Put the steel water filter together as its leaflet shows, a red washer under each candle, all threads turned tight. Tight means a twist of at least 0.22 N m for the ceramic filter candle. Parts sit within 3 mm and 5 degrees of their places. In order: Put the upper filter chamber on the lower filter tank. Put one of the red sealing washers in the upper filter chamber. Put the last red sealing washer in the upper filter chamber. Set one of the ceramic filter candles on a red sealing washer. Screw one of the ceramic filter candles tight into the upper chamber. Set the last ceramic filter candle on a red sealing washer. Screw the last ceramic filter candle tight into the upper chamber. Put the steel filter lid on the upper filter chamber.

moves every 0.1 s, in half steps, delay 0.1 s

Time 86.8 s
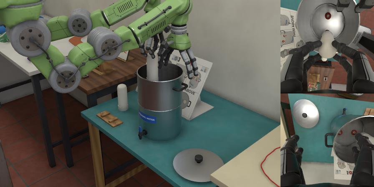C528 R533632542500600500427500569126t519426646i518574646m482573647r482427647e466591508 L510631578500600500432500427022t520517645i518480646m482478647r482523646e436590571

L496562500
L496548500
L494538499e495522502
L496526500e494512499
L495518498
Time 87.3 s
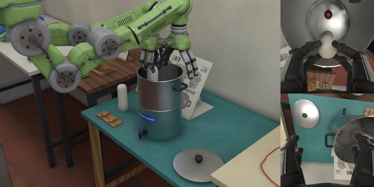C528 R533632542499600500428500569126t519426646i518574646m482573647r482427647e466591508 L510646578500600500432500427022t520517645i518480646m482478647r482523646e435603571

L495508498
L496500500
hold
hold
R498500504t500506500i500494500m500495499r500505499 L496500500498512499500t499487495i500525489m500527489r500473489
R499502506502500501500t500512500i500488500m500489499r500511499 L496500500498528499500t499489496i500522491m500524490r500476491
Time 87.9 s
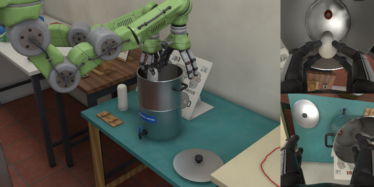C528 R533632542500600500428500569126t519426646i518574646m482573647r482427647e466591508 L510648578500600500431500428022t520517645i518480646m482478646r482523646e435604571

R500504509504500502500t500512500i500488500m500489500r500510499 L496500500500550500500t499490496i500520492m500521491r500478492
R500506509503500503500t500510500i500489500m500488500r500511500 L496500500500570500500t499491497i500518493m500520493r500480493
R500506511505500504500t500507500i500488500m500488500r500512500 L496500500500588500500t499492497i500516494m500518493r500482494
R501506512505500504500t500505500i500488500m500488500r500512500 L496500500500600500500t499493497i500515494m500517494
R501508512505500504500t500505500i500488500m500488500r500511500 L497500501500608500500r500483494
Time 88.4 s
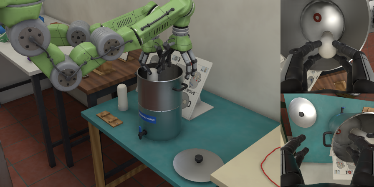C528 R534634544496600503428495569097t519442647i518555647m482555647r482444647e468592509 L510648577500600500402500481023t520518645i518480646m482478646r482523646e434603571

R502508514505500504500t500506500i500488500m500488500r500512500 L497500503497608501500t499493498i500514495m500516495r500484495
R503510517506502505500t500507500i500488500m500488500r500512500 L497500503499608502500i500515495m500517494r500483494
R503510517506502505500t500508500i500488500m500488500r500512500 L497500501500608500500t499492497i500516494m500518493r500481493
R503510517506500505500t500509500i500488500m500488500r500512500 L497500501500608500500
R503510517506500505500t500510500i500488500m500488500r500512500 L497498503500608500500i500515495m500516494r500482494
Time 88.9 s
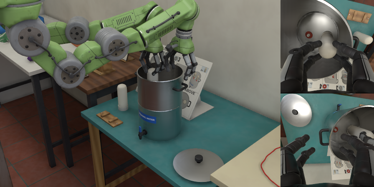C528 R535637548491599508429488569070t519452647i518538647m482538647r482461647e472592510 L509648577500600500432500573023t520519645i518480646m482479646r482523646e433598571

R502512514506500505500t500509500i500488500m500488500r500512500 L497498503500608500500
R501512512505500504500t500510500i500488500m500488500r500512500 L497498501500608500500
R499512508504502502500t500512500i500490500m500490500r500511500e509500504 L497498501500608500500e504492502
R496514505t500512500i500495500m500495500r500505500e502512501 L497498501500608500500e505502502
R495514502t500513500i500496500m500496500r500504500 L497498501500606500500
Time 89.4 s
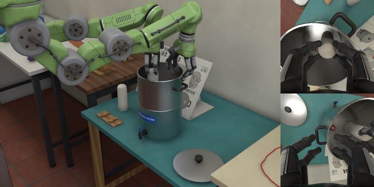C528 R536641552487598512430482569038t519468647i518522647m482522647r482478647e475593511 L509648578500600500527500596023t520519645i518480646m482478646r482523646e433595571

R495514502t500503499i500497499r500502499 L498498499500608500500
R495512502t500509497i500484495m500484495r500516495 L498498499500608500500
R495514502t500503500i500499500m500499500r500501500 L498498499500608500500
R496512500 L496498498500608500500
R496510500t500500501i500506502m500506502r500495502 L496498498500608500500
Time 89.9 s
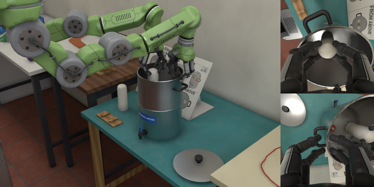C528 R535645552487598512430482569018t519480646i518513645m482513645r482486645e475597511 L510648578500600500596500529023t520518645i518480646m482478646r482523646e432591571

R496508500t500502500i500504501m500504501r500497501 L496498498500608500500
R496508500t500502500 L496498498500608500500
R494508499 L496498498500608500500
R496506500 L496498498500608500500
R496504500 L495498498500608500500
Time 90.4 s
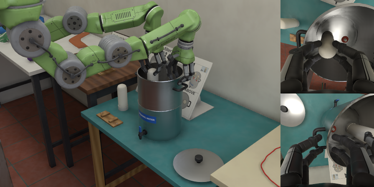C528 R535648553487598512430482569022t519481646i518519647m482519647r482482647e474599511 L510648578500600500575500434023t520518645i518480646m482478646r482523646e432588571

R496504500 L495498498500604500500
L496498498500590500500
R494500499 L496498498500570500500
R496500500 L496498500500538500500
L496498500500512500500
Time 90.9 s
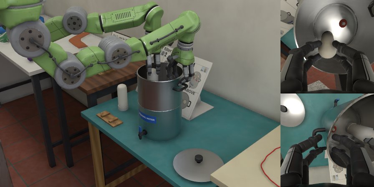C528 R535649553487598512430482569022t519481647i518519647m482519647r482482647e474600511 L510648578500600500504500400023t520518645i518480646m482478646r482523646e432588571

hold
L496498500500500500500
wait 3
R494498499
R493496501
hold
hold
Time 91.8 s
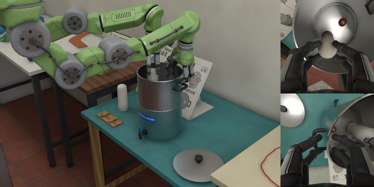C528 R535649553487598512430482569022t519481647i518519647m482519647r482482647e474600511 L510648578500600500502500400023t520518645i518480646m482478646r482523646e432588571

hold
R496500498t500505500i500495500m500495500r500505500e504496502 Lt499494498i500513495m500514495r500485495e504508502
Re504498502 L496494500500496500500t499500500i500505498m500507498r500493498
R496498498t500505500i500495500m500495500r500505500 L496492500500478500500t499506501i500496500m500498500r500501500
Rt500505500i500495500m500495500r500505500 L496490500500452500500t499508501i500493500m500495500r500504500
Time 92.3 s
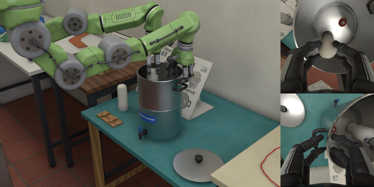C528 R535649553487598512430482569014t519485647i518515647m482515647r482485647e474600511 L510648578500600500505500400024t519519645i518480646m482478647r482523646e432589571

Rt500505500i500495500m500495500r500505500 L494492499500422500500t499508501i500492500m500494500r500505500
R496498500t500505500i500495500m500495500r500505500 L494496499500400500500t500504501i500495500
Rt500505500i500495500m500495500r500505500 L497500501501390498500m500498500r500502500
Rt500505500i500495500m500495500r500505500 L497502501501388498500
Rt500502500i500495500m500495500r500505500 L496500500500388500500
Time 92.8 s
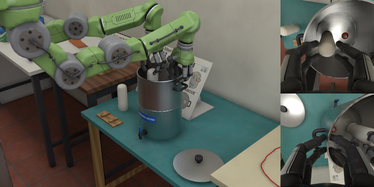C528 R535649553487598512430482569001t519492647i518509647m482509647r482492647e474600511 L510647578500600500577500437039t519527647i518473646m482473647r482527646e433593571

Rt500512493i500481490m500481490r500518490 L496498500500388500500
Rt500524484i500465475m500465475r500534475 L497498501500388500500
Rt500533476i500455461m500455461r500544461 L497500501500388500500
Rt500531477i500457463m500457463r500543463 L496498500500388500500
Rr500542465 L494498499500388500500
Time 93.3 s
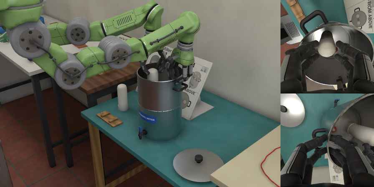C528 R535649553487598512430482569000t519495645i518506646m482506646r482495645e474600511 L510647578500600500593500536039t519527647i518473646m482473647r482527646e434599571

Rt499530478 L496498500500388500500
L496498500500390500500
L495498502500390500500
L495498502500388500500
L496498500500388500500
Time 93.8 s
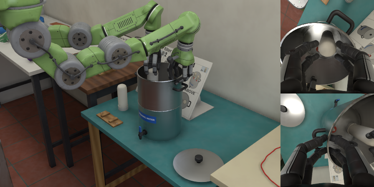C528 R535649553487598512430482569000t519495645i518506646m482506646r482495645e474600511 L510647578500600500515500599039t519527647i518473646m482473647r482527646e435604571

L496498500500388500500
L496498500500388500500
L493498501500388500500
L495496502500388500500
L495498502500388500500
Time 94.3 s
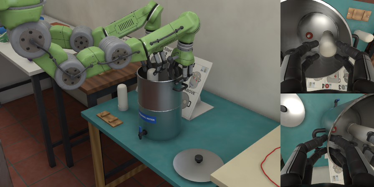C528 R535649553487598512430482569000t519495645i518506646m482506646r482495645e474600511 L510647578500600500422500562039t519527647i518473646m482473647r482527646e436608571

L494498499501388498500
L494498499501388498500
L494496499500388500500
L495496502500392500500
L495504502500408500500
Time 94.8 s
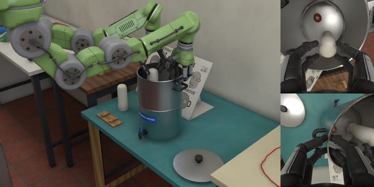C528 R535649553487598512429482569000t519495645i518506646m482506646r482495645e474600511 L510647577500600500407500463039t519527647i518473646m482473647r482527646e437610571

Rt500529480i500457463m500457463r500541466 L493506501500430500500
L493504501500462500500
L494498499501486498500
hold
hold
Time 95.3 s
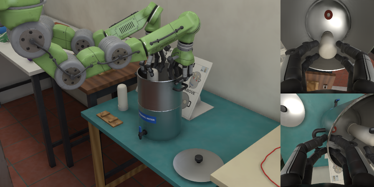C528 R535649553487598512429482569000t519495645i518506646m482506646r482495645e474600511 L510648578500600500432500427039t519527647i518473646m482473647r482527646e437612571

hold
hold
R496494500
L493496501
hold
R496494500
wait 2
L494498499t500495500i500504500m500505500r500495500
L494502499500502500500
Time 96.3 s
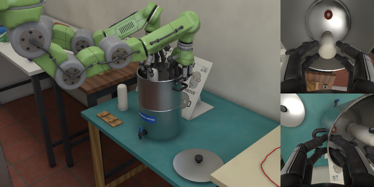C528 R535649553487598512430482569000t519495645i518506646m482506646r482495645e474600511 L510648578500600500432500427039t519527647i518473646m482473647r482527646e437612571

L493500501500510500500t500494500m500505500
L493498501500522500500i500504501m500499500r500501500
L495500502500546500500t500494498i500507498m500509497r500491497
Ri500457462m500457462 L495500502500570500500t500485494i500521492m500523491r500476491
L493498501498590499500t499476489i500531485m500535484r500464484
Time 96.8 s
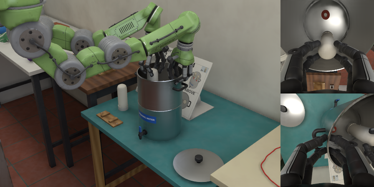C528 R535649553487598512430482569000t519495645i518506646m482506646r482495645e474600511 L510649577500600500419500441028t519522647i518478647m482476646r482526647e437612571

L493498501498602499500t499479491i500527488m500531487r500468487
L495498502500606500500t499482493i500525489m500530488r500470488
R496494500 L495498502500608500500t499484493i500524490m500528489r500472489
L495498502500608500500i500523491m500526490r500473490
L495498502500610500500t499485494i500522491m500525490r500474490
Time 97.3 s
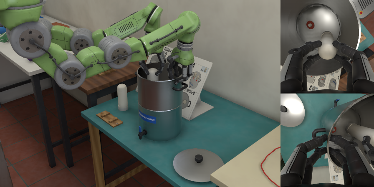C528 R535649553487598512430483569000t519495645i518506646m482506646r482495645e474600511 L510649578500600500404500529023t519519646i518480645m482477646r482523646e436611571

R495496502 L495498502499610502500t499486494i500521491r500475490
L495498502499608502500i500520492m500524491r500475491
L496498500500608500500m500523491
L494498499500608500500
L494498499500608500500
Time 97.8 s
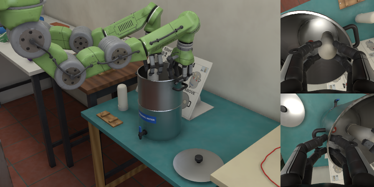C528 R535649553487598512430483569000t519495645i518506646m482506646r482494645e474600511 L510649578500600500475500597024t519519646i518480646m482477646r482524646e435609571

L496498498499608502500t499486495i500519492m500524491
L496496498499610502500
L495496498500610500500
L495496496500608500500t499487495m500523491r500476491
L495496496500608500500
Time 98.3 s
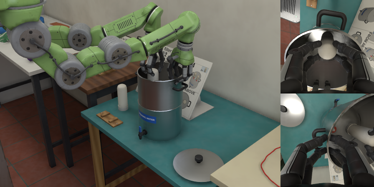C528 R535649553487598512430483569000t519495645i518506646m482506646r482495645e474600511 L509649578500600500569500572024t519519646i518480646m482477646r482523646e434605571

L495496496500610500500i500518493m500522492r500477491
R495494502 L495496498500608500500
L495496498500608500500
L495496498500608500500
L495496498500608500500
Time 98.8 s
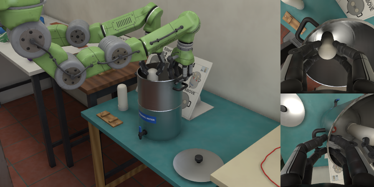C528 R535649553487598512429483569000t519495645i518506646m482506646r482495645e474600511 L509649578500600500598500479024t519519646i518480646m482477646r482523646e433601571

L495496498500608500500t499488495r501478492
Rt499529480i500457461r500541467 L496496498500608500500
L496496498500606500500i501517494e502484501
L494496499500590500500i501518493e502496501
L494496499500570500500i501518493m501523491r501477491
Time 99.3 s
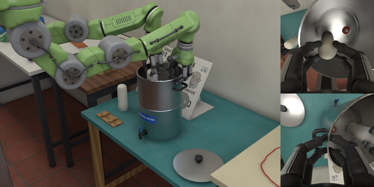C528 R535649553487598512429483569000t519495645i518506646m482506646r482495645e474600512 L510649578500600500534500406024t519519646i518480646m482477646r482523646e432596571

L496496500500538500500
L496496500500512500500
Lt499490497i501515495m501520493r501480493
Lt499493498i501512496m501516495r501484495
Lt499494498i501509497m501513496r501487496
L496494500t500498499i500503499m500504499r500496499
L495492502500496500500t500500499i500499500m500499500r500501500
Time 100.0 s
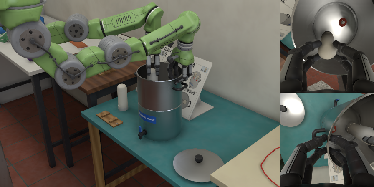C528 R535649553487598512429483569000t519495645i518506646m482506646r482495645e474600512 L510649578500600500502500400024t519520646i518479646m482477646r482523646e432596571

L495488502500478500500t500501500i500499500m500499500r500501500
L494486499501452498500t500501500i500498500m500498500r500502500
L494490499501424498500t500502500i500497500m500497500r500502500
L496494500500400500500t500505500i500496500r500503500
L496496500500390500500i500496500r500501500
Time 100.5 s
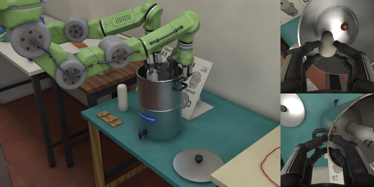C528 R535649553487598512429483569000t519495645i518506646m482506646r482495645e474600512 L509647578500600500536500407028t519521646i518477646m482475646r482525646e432597571

L495496502500388500500
L496498500500388500500t499502500
L496498500500388500500
L496498500500388500500
L495498502500388500500t500501500
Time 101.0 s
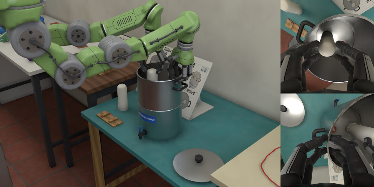C528 R535649553487598512429483569000t519495645i518506646m482506646r482495645e474600512 L509647578500600500599500484037t519526646i518474646m482473646r482527646e434601571

L496498500500388500500
L496498500500388500500
L496498500500388500500i500499500
Rt499529481m500456461r500541468 L495498502502388501500
L495496502502388501500
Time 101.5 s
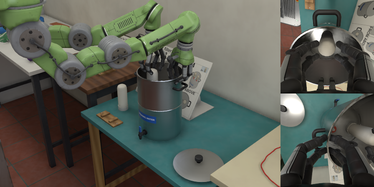C528 R535649553487598512429483569000t519495645i518506646m482506646r482495645e474600512 L509647578500600500562501578038t518527646i518473646m482473646r482527646e435606571

L494498499501388498500
L494498499501388498500
L496498500500388500500
L496496500500388500500
L496498500500388500500
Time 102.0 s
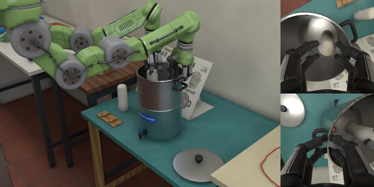C528 R535649553487598512429483569000t518495645i518506646m482506646r482495645e474600512 L510647578500600500463500593039t518527646i518473646m482473646r482527646e436609571

L493498501500390500500
L493496501501390498500
L493496501501388498500
L494496499498388499500
L494498499498388499500
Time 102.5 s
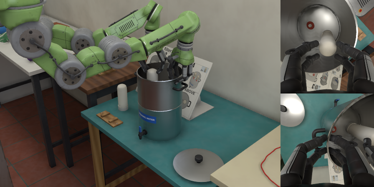C528 R535649553487598512429483569000t518495645i518506646m482506646r482495645e474600512 L510647578500600500401500514039t518527646i518473646m482473646r482527646e437611571

L495498502500390500500
L493502501500408500500
L493504501501430498500
L494504499500462500500
L494498499500486500500
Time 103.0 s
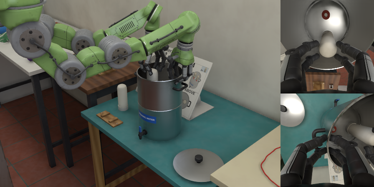C528 R535649553487598512429483569000t518495645i518506646m482506646r482495645e474600512 L510648578500600500428500431039t518527646i518473646m482473646r482527646e437612572

hold
hold
L493500501t500499500i500502500m500502500r500498500
L493502501500502500500t500497500i500504500m500505500r500496500
L493502501500510500500r500496500
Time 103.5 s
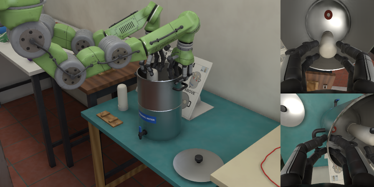C528 R535649553487598512429483569000t518495645i518506646m482506646r482495645e474600512 L510648578500600500432500427038t518527646i518473646m482473646r482526646e437612572

L494498499500524500500t500497500i500504500m500504500r500501500
L493498501500546500500t500497501i500503501m500503500r500501500
L493498501500570500500t500497501i500503501m500499500
L493498501500590500500t500496499i500507498m500508498r500491498
L495498502500602500500t500483493i500526489m500527489r500471490
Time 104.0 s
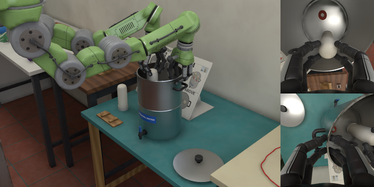C528 R535649553487598512429483569000t518495645i518506646m482506646r482495645e474600512 L510649578500600500411500454029t519523647i518478647m482478646r482526646e437612572

L495498502500608500500t500472486i500539478m500541477r500458479
L493498501498608499500t500475488i500534482m500537480r500464482
L493498501498608499500t499479491i500532484m500534483r500466484
L495496502500610500500t499481492i500530486m500532485r500468486
R495494498500502500500 L495496502500610500500t499482492i500528486m500531485r500469486
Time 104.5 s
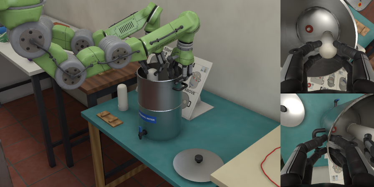C528 R535649553487598512430483569000t518495645i518506646m482506646r482495645e474600512 L510649578500600500413500549024t520520645i518480646m482479646r482523646e436612572

L495496502500608500500t499483493i500527487m500530486r500470487
L493496501500608500500m500529487r500471488
L494496499502608501500t499484494i500526488r500472488
L496496500501608503500m500528487
L496496500499608502500
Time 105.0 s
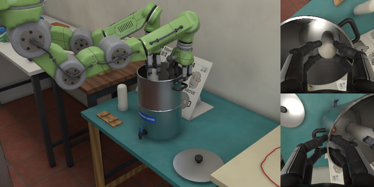C528 R535649553487598512430483570000t518495645i518506646m482506646r482494645e474600511 L510649578500600500496500600024t519520645i518480646m482479646r482523646e436610571

L494496499500608500500
L494496499500608500500t499485494i500525489m500527488r500473489
L494496499500610500500i500524489r500474489
L496496500500610500500m500526488
L496496500502608501500m500526489r500474490e503488499
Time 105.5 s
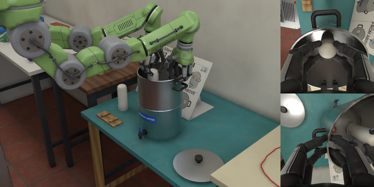C528 R535649553487598512430483570000t518495645i518506646m482506646r482494645e474600511 L510649578500600500583500556024t519520645i518480646m482479646r482523646e435607572

L496496500502608501500
L496496498500608500500
L496496498500608500500
L494496499500608500500
L494496499500608500500t499487495i500523490m500525489r500476491
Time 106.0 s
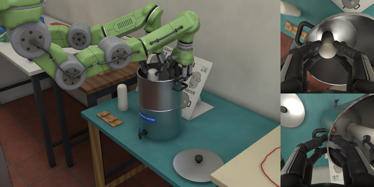C528 R535649553487598512430483569000t518495645i518506646m482506646r482494645e474600511 L510649578500600500591500459024t519520645i518479646m482479646r482523646e434604571

L496496498500610500500
R496496500 L496496498500606500500
L494496499501590498500i500522490r500477491
L494496499501570498500
L496496500500538500500m500524490
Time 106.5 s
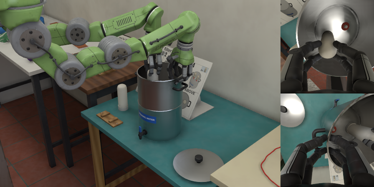C528 R535649553487598512430483569000t518495645i518506646m482506646r482495645e474600511 L510649578500600500518500402025t519520645i518480646m482479646r482523646e433600571

hold
Rt500528481i500456460r500541468 L496496500500502500500
hold
hold
L494492499t500490497i500517494m500519493r500482494
